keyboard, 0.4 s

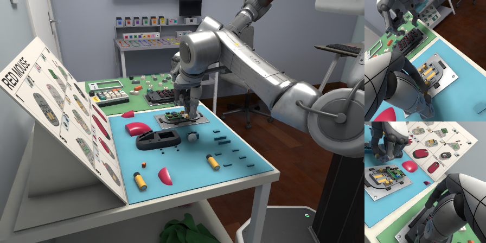R 3 296 924, -14 98 -12, -76 -18 -63, 21, tips 15 25 122, 17 77 124, 7 47 81, -11 43 72. L 23 326 711, -1 100 -7, 27 -7 -96, 0, tips 18 -40 122, 19 -62 124, 7 -47 74, -10 -44 66. Base. Camera 363, 0 44 90, 100 0 0

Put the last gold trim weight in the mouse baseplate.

R> x1 L> d5 f15 w33 k3 q4 j2
